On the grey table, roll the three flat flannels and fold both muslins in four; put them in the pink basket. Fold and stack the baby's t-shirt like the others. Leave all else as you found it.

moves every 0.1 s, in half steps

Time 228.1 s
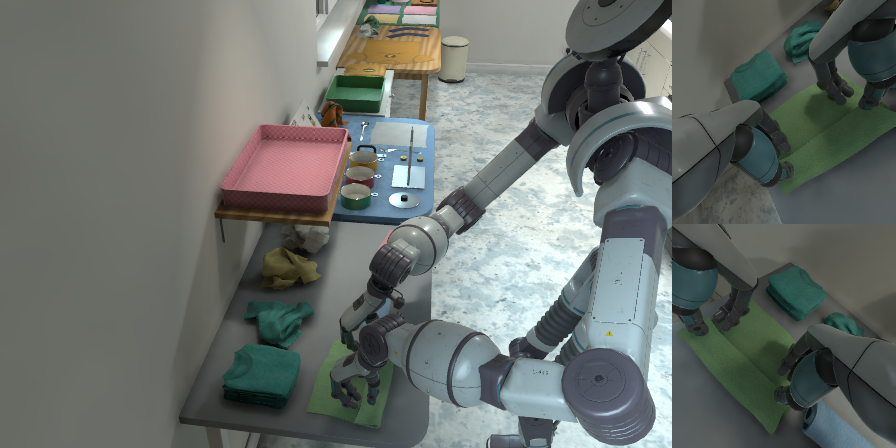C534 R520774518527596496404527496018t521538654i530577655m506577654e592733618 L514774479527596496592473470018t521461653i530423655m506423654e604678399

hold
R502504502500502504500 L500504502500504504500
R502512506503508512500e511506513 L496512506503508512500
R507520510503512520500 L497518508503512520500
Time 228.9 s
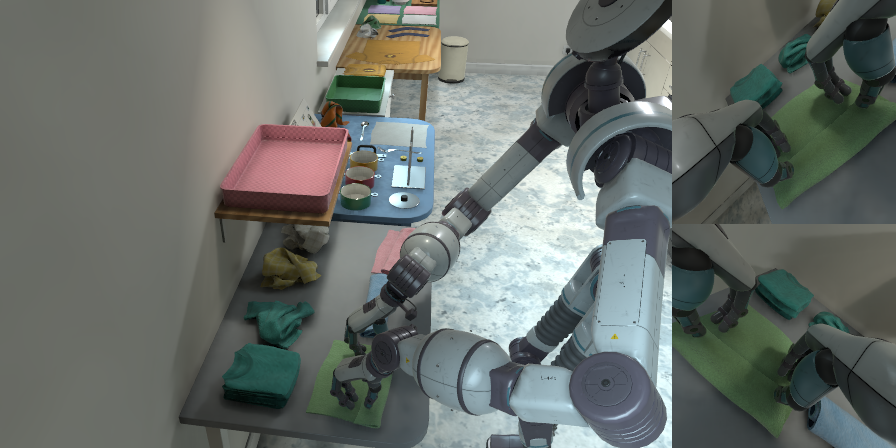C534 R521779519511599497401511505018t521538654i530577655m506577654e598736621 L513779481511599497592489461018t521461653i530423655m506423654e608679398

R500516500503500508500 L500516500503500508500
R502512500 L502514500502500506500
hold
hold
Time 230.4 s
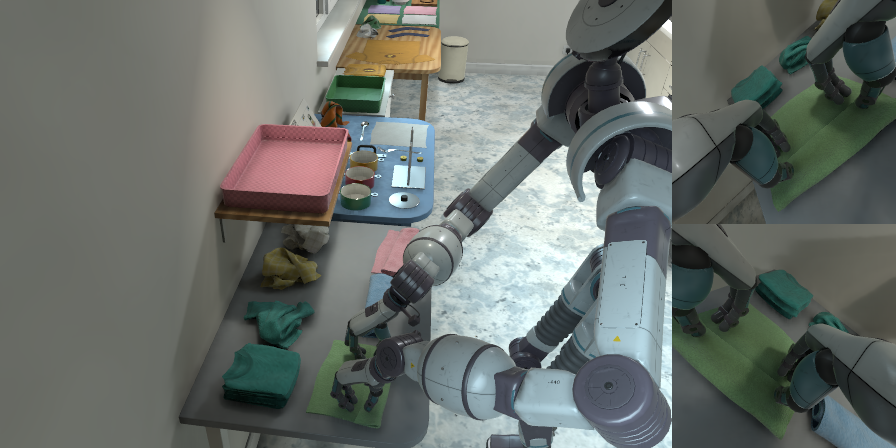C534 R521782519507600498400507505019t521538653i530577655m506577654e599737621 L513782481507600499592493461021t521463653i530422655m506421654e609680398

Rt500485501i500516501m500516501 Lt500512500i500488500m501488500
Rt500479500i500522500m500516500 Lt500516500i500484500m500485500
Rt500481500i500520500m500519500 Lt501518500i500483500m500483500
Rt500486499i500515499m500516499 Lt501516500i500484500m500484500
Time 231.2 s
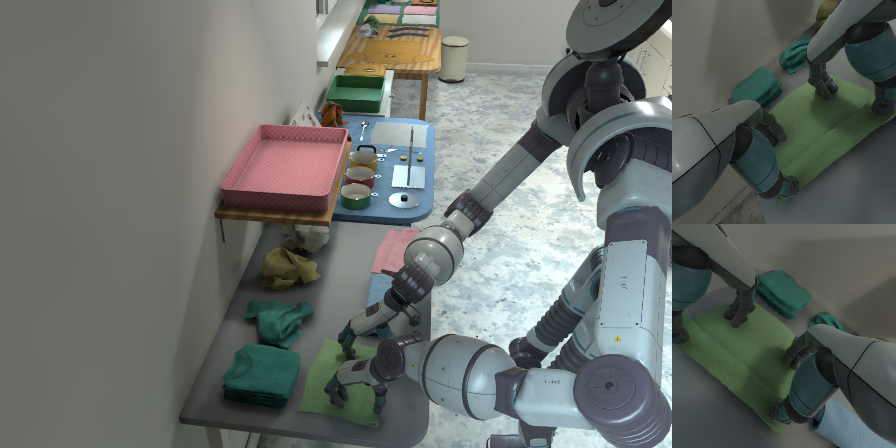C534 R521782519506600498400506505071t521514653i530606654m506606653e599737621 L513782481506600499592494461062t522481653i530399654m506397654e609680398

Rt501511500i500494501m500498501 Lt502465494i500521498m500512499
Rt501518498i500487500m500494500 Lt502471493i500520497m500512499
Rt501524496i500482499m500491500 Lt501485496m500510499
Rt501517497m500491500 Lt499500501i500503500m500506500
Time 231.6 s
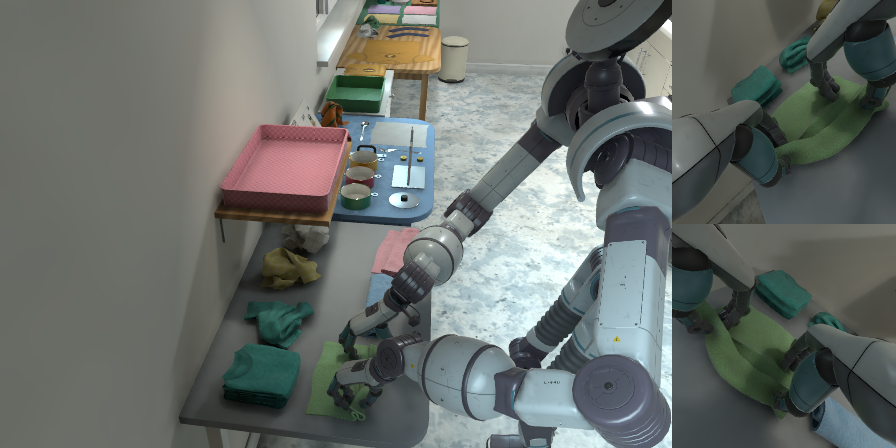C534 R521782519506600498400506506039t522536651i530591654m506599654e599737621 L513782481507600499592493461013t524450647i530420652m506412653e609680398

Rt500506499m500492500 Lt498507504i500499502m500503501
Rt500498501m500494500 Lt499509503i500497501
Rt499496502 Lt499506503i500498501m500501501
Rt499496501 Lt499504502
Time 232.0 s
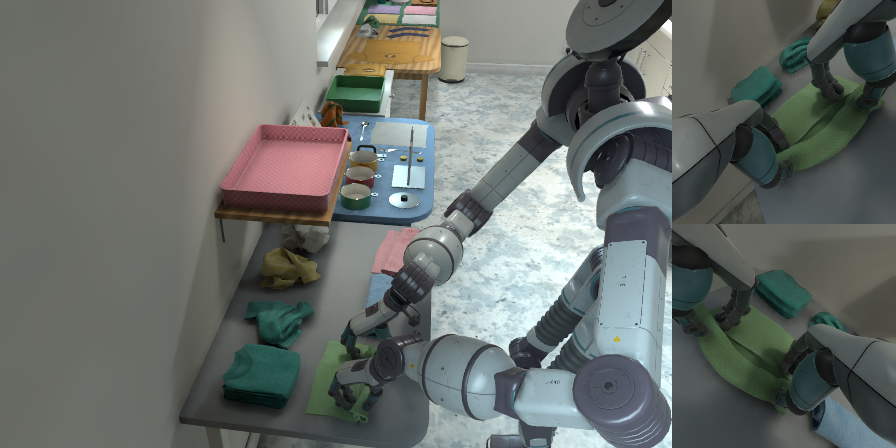C534 R521782519506600498400507505033t522536652i530587654m506592654e599737621 L513782481507600499592493461022t522459652i530418653m506414654e609680398

Rt499497501 Lt500503502i500499501
Rt500497501i500501501m500499501
Rt500497501 Lt500502500m500501500
hold
Rm500499500
hold
R500498500 L500498500t500501501
R502492500500500502500 L502492498500500502500
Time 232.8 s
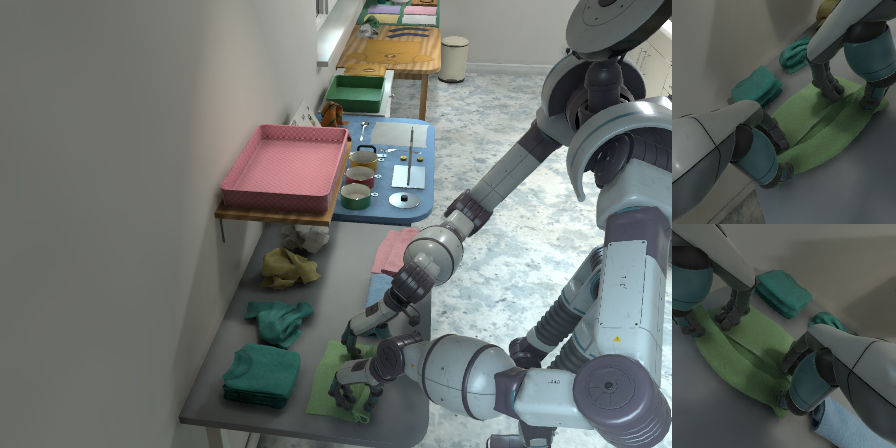C534 R521782519507600498400507505036t522533653i530587655m506591654e599737621 L513782481507600499592493461025t522462653i530417654m506415654e609680398

R504488500 L502486498500500504500i500499500
R506486500502500504500t500499500 L502484500t500501500
R506484500502500504500 L500484500500500504500
R506484498 L502484500t500506500i500499501m500501501
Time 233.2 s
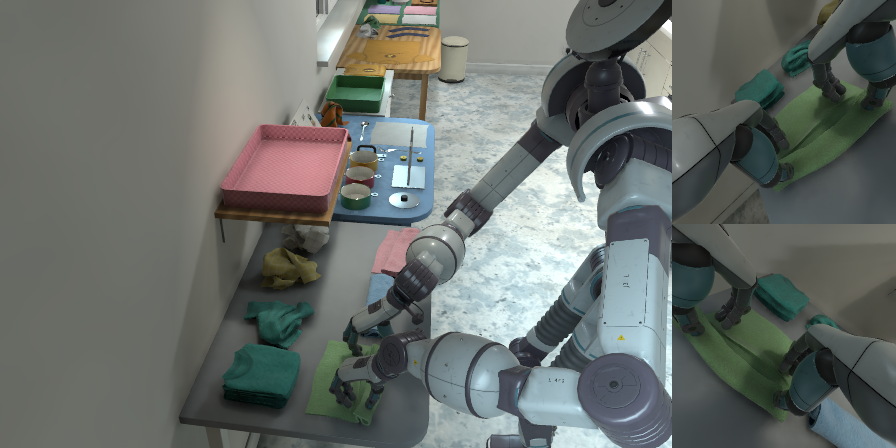C534 R522779519504600499400504506037t522532653i530588655m506591654e599737621 L513779481504600499592496461027t521463653i530417654m506415654e610678396

R510486497500500504500t500494500i500502500m500499500e496498506 L508486497502500504500t500509500i500496500m500497500
R516488495501500508500t500491500i500505500m500503500 L514490497503500508500t500511500i500493500m500493500
R520492497503500510500t500489500i500508500m500507500 L520492495503500510500t500511500i500490500m500490500
R522490494503500510500t500489500i500510500m500510500 L522490496503500510500t500508500i500492500m500492500
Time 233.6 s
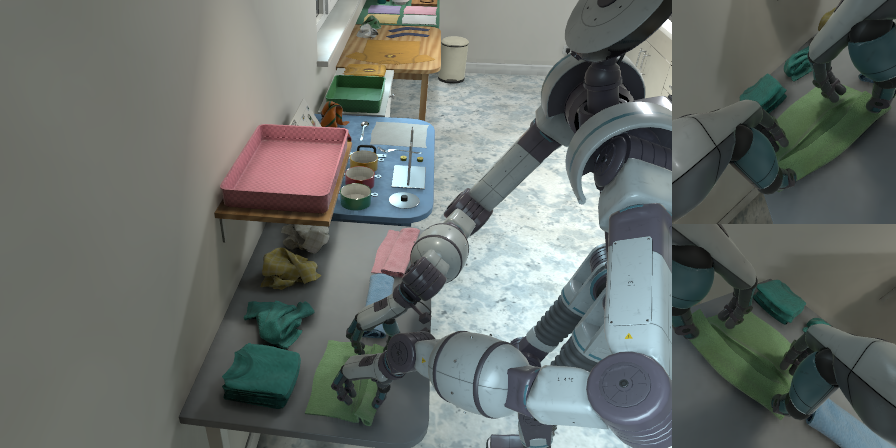C534 R524776519499600500400499506050t521523653i530593655m506594654e600737622 L516776480500600500592500461046t521475653i530409655m506408654e613675394

R516492495 L516492497t500505500
Ri500504500 L508498499500500502500
hold
hold
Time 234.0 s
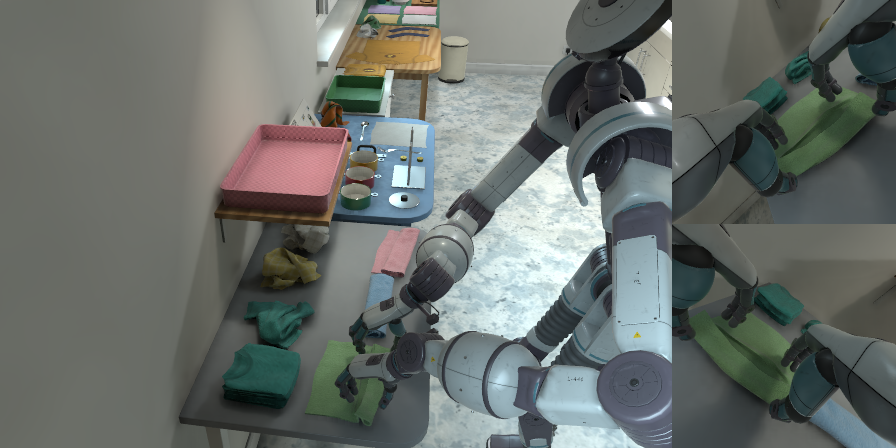C534 R526775518497600500400497506064t521516653i530600655m506601654e601738622 L517775480497600501592503461055t521479653i530405654m506404654e615673393

hold
hold
hold
hold
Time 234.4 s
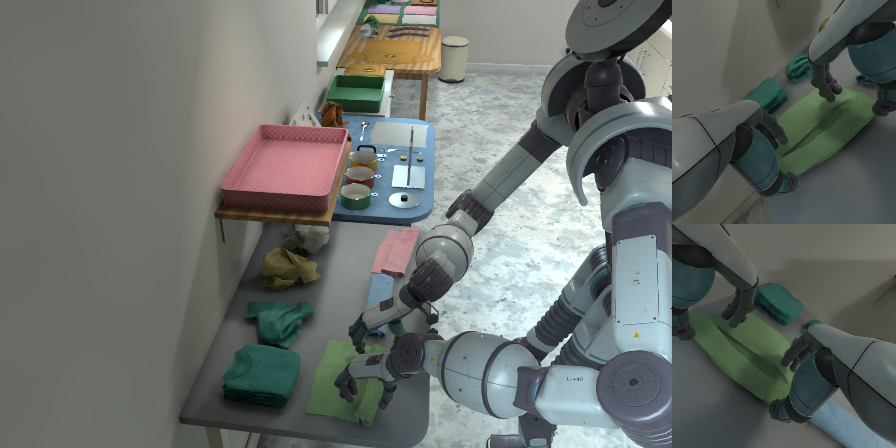C534 R526775518497600500400497506064t521516653i530600655m506601654e600738622 L517775480497600501592503461055t521480653i530405654m506404654e615673393

R500500500
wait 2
R500500500503500508500t500504500i500498500m500498500 L496500500503500508500t500496500i500502500m500502500
R498500502505500516500t500507500i500494500m500494500 L494500500503500516500t500492500i500506500m500505500
R496500502505498520500t500510500i500491500m500491500 L492502503503500520500t500490500i500509500m500509500e516506497
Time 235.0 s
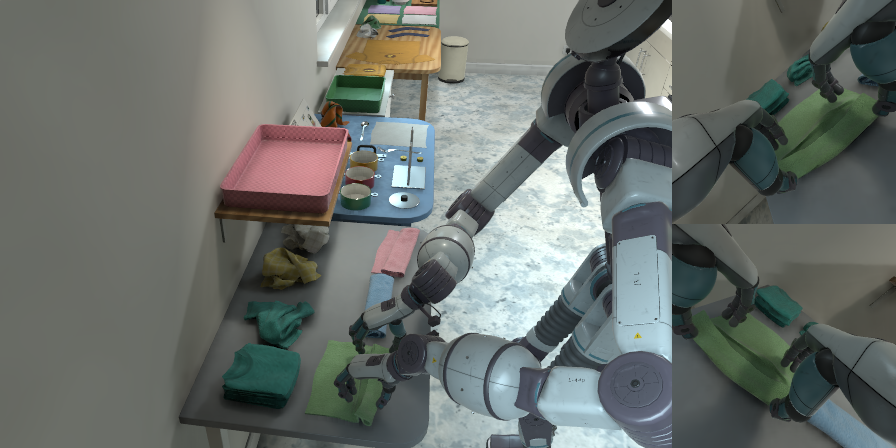C534 R526775518492600502400492506058t521519653i530598655m506598654e601738623 L516775480492600502592508461049t521476653i530407654m506406654e616674393

R494498500505498520500t500511500i500490500m500490500 L492500503503500520500t500491500i500510500m500510500
R496500500503500520500t500510500i500489500m500490500 L490500503505500520500t500497500i500504500m500504500
R496502500503500518500t500508500i500494500m500495500 L492502503505500518500t500497500i500504500m500504500
R498508500503500514500t500502500i500495500m500495500 L498508500503500514500t500498499m500501500
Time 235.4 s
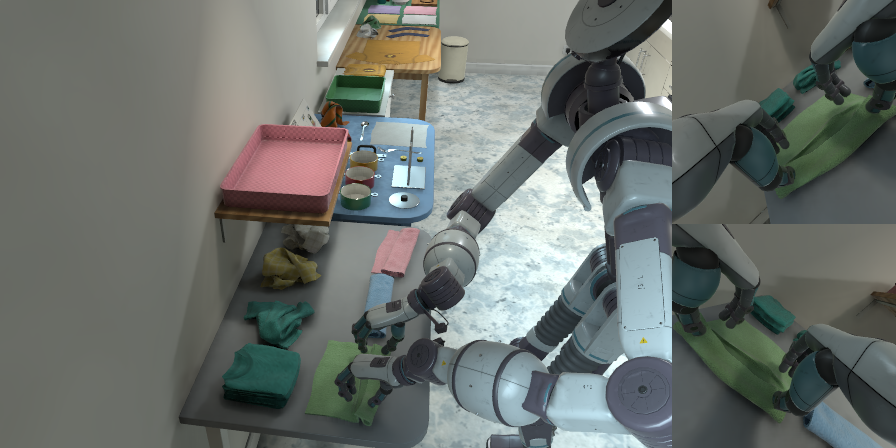C534 R524775519479598505402479504034t521531653i530585655m506586654e602738624 L514775481479598505590522462033t521468653i530416654m506415654e620676393

R498510500t500502500m500496500 L500512500t501488497i500508498m500504499
R502516500i500496500m500499500e500500502 L502516500500500504500t500499500i500501500m500502500
R502514500500500502500t501511498i500491498m500497499 L500514500t500496500i500503500m500502500
R506510500t500501500i501500500m500499500 L508510497t499505502i500497501m500500501
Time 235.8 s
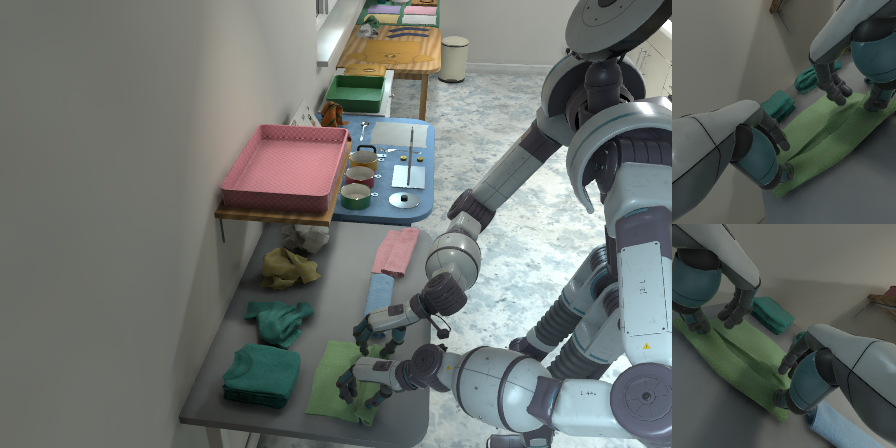C534 R524777519475597505403475504025t522536653i530579654m506583654e602739624 L514778481475597506589525462023t522463652i530420654m506418654e622680394

R514504497i500503500 L514502497
R520500497 L520498497
R520500497 L520500497
R520500497 L520502495
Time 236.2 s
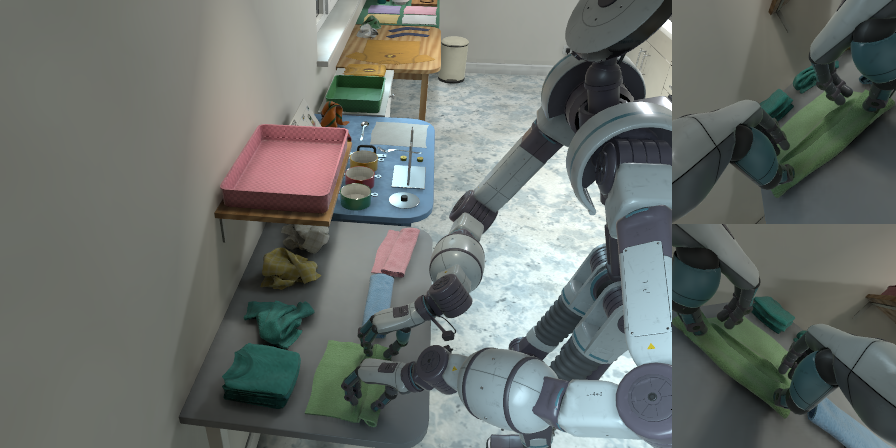C534 R527778518475597505403475505027t521534653i530582654m506583654e604740624 L517778480475597506589525462028t521466654i530418654m506418655e624679393

R520500495 L518502495
R520502495 L520500495
R518502495 L518498497
R512500497 L512500497
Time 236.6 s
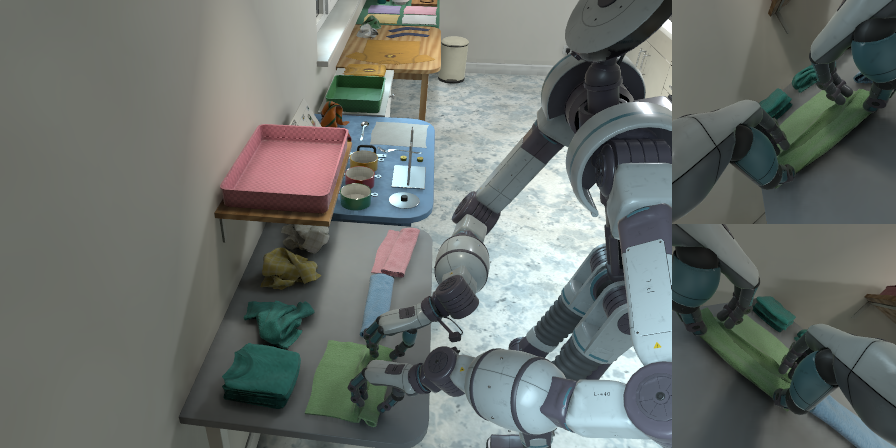C534 R531778517475597505403475505028t521534653i530582654m506583654e606741624 L521778479475597506589525462028t521466654i530418654m506418655e627677392

hold
hold
hold
L500500500
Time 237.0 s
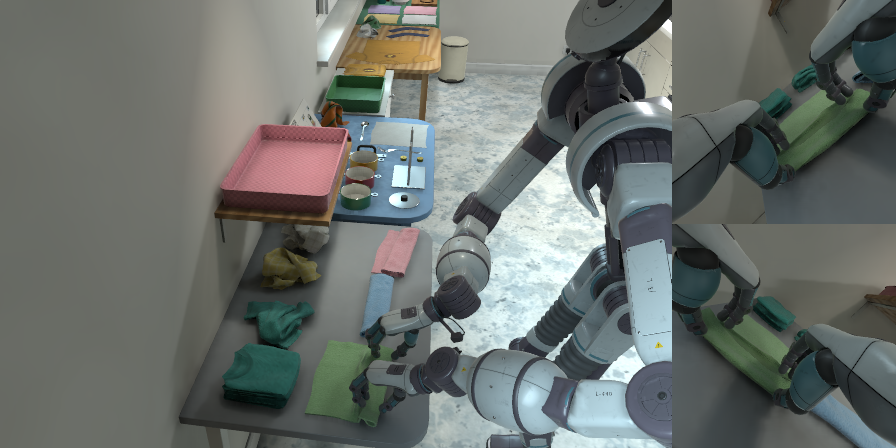C534 R532778517475597505403475505028t521534653i530582654m506583654e606741624 L521778479475597506589525462028t521466654i530418654m506418655e627676391

R498498500t500497500i500502500m500502500 L500498500i500499500
R492496503500500494500t500494500i500506500m500506500e488492501 L492496503500500494500t500504500i500496500m500496500
R482494505497500488500t500494500e482490501 L482494505497500488500t500506500i500494500m500494500
R476490506497500484500e482488499 L476492506497500484500
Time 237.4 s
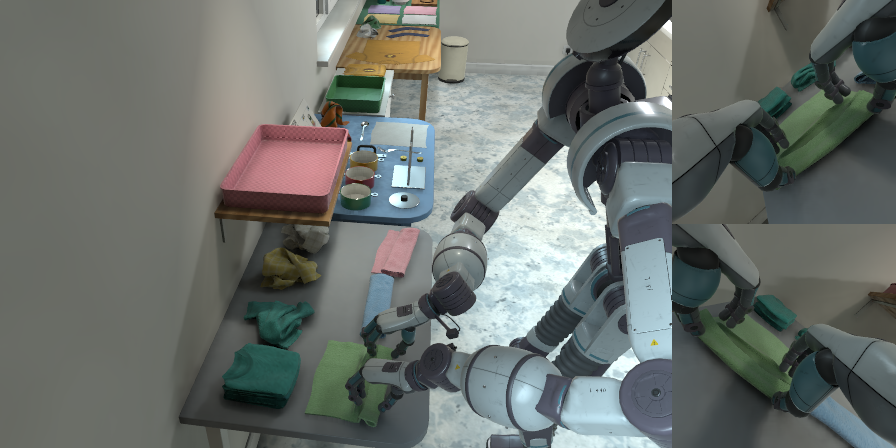C534 R530777517480598505402479505039t521528653i530588654m506588654e604740624 L520777479480598504590521462037t521471654i530413654m506413655e624675392

R476494506497500482500e486492497 L478492506497500482500
R478490504497500484500e484490497 L478488504497500484500
R480492505495500484500 L482492503497500484500
R480496503495500484500 L482500503497500484500
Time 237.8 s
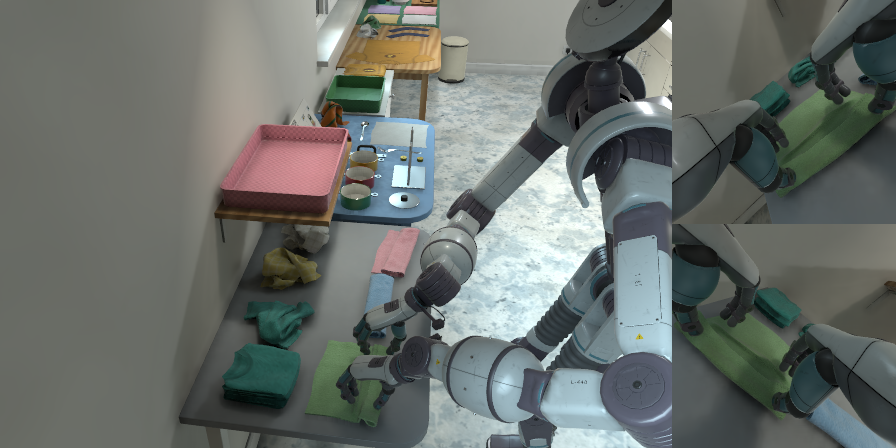C534 R526776518491600502401491505040t521528653i530588654m506588654e601738623 L516776480491600502592509461040t521472654i530412655m506412655e617674393

R478504506495500482500 L480506505495500482500
R480512503497500482500 L478512506495500482500
R480514505497500484500 L480512503497500484500
R488512503497500490500 L488512503499500488500
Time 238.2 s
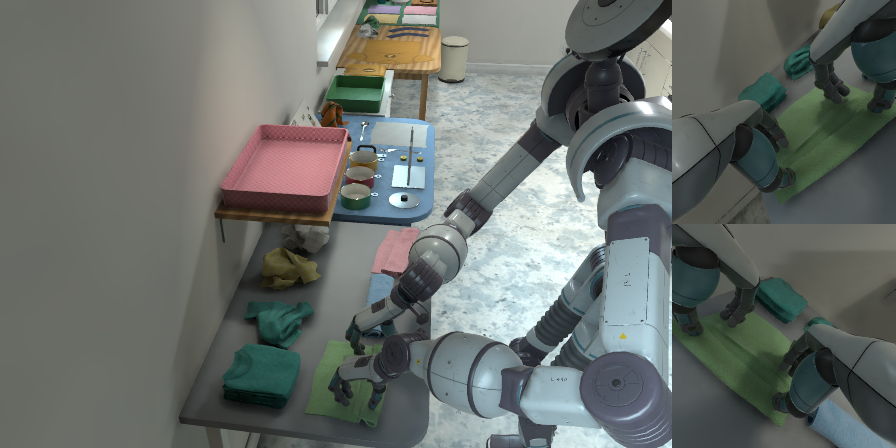C534 R522778519503600500400503505040t521528653i530588654m506588654e599737622 L513778481503600500592498461040t521472654i530412655m506412655e611676396

R496512502 L496512502
R502512500498500498500 L502512500498500498500
R502512500 L502512500
R500514500 L498512500
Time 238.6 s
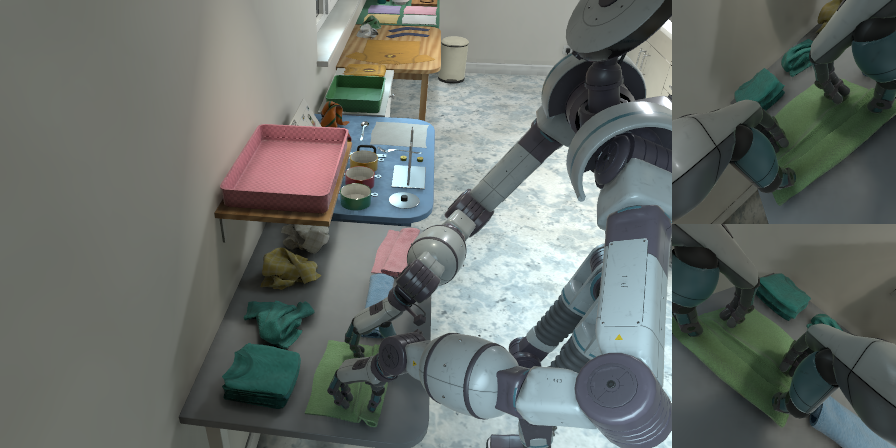C534 R522780519504600499400504505040t521528653i530588654m506588654e600737621 L513780481504600499592496461040t521472654i530412655m506412655e609678397

R498514500500500498500 L498514500500500498500
hold
L500502500
Lt501500499
hold
R500502500t500498500i500502500m499502500
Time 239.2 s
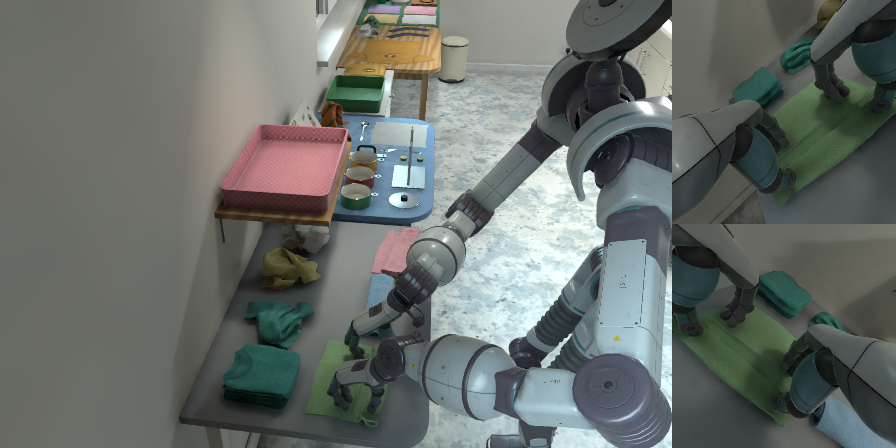C534 R522782519505600499400505505040t521528653i530588654m506588654e600737621 L512782481505600499592495461040t521472653i530412654m506412655e609679397

R502502500t500494500i500507500m499506500 L502502500t501504500i500496500m500496500
R504502500t500489500i501511500m499511500 L504502500t501509500i500491500m499491500
R504500500t501485500i501515500m500515500 L506502498t501513500i500486500m499486500
R504500500t501487500i501513500m500513500 L506502498t500513500i500487500m500487500
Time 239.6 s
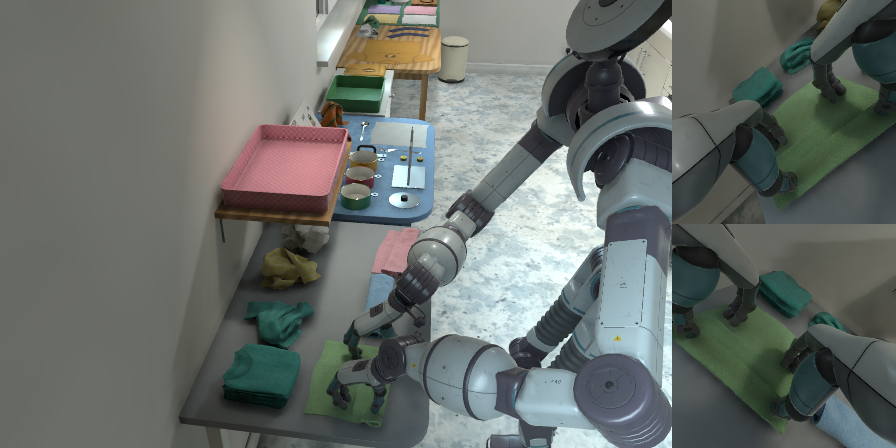C534 R523782519505600499400505505061t521517653i530599654m505599654e600738621 L513782481505600499592495461056t522480653i530404654m505404654e609679397

R504502500t500490500i500509500m500510500 L504502498t500510500i500490500m500490500
R504502498t500498500 L504502500
R504500498t500505500 L504502498t500502500m500497500
Rt500516499i500492500m501496500 L504500498t500490500i500504500m500501500
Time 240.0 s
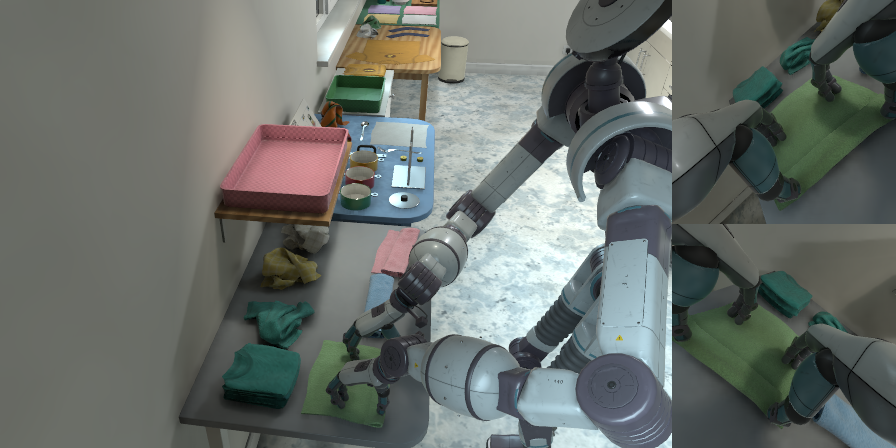C534 R524782519505600499400505505076t522511653i530607654m505608654e601738621 L514782481505600499592495461075t522490653i530394654m506395654e610678397

R502494500t501526498i499483500m501491500 L502496500t500477499i500513500m500507500
R502488500t502532495i499478498m501487499e492496505 L502490500t501468496i500520499m500511499e496488496
R500484500t501521496i500484498m500489499 L500484500t502472495i500519498m500512499
R498482500t500508499m500491500 L500480500t501485497i500512498m500510499
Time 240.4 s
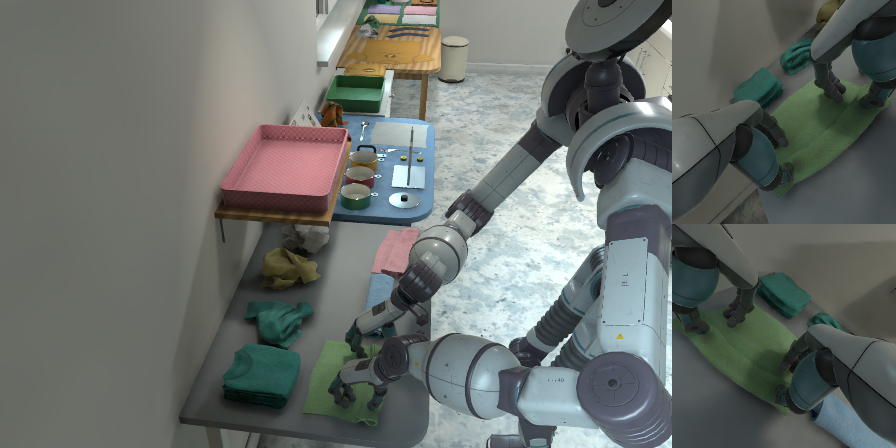C534 R524780519505600499400505505026t523544649i529585653m506595653e600737622 L514780480505600499592495461028t523458650i530414653m506405653e609677396

R500482500t498476504i500511502m500501501 L500480500t498523503i500489501m500498501
R502482500t498472504i500516502m500507501 L500482500t498530504i500483502m500492501
R500488498t499476502i500515501m500509501 L500488500
Ri500507500
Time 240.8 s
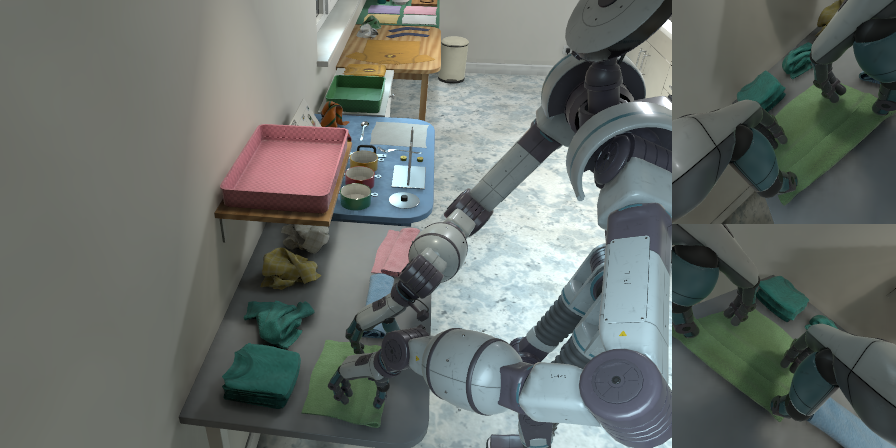C534 R524776519505600499400505505059t521519653i530599655m506599654e599737622 L514776481505600499592495461059t521481653i530402655m506402654e610675395

hold
R500500502
hold
hold
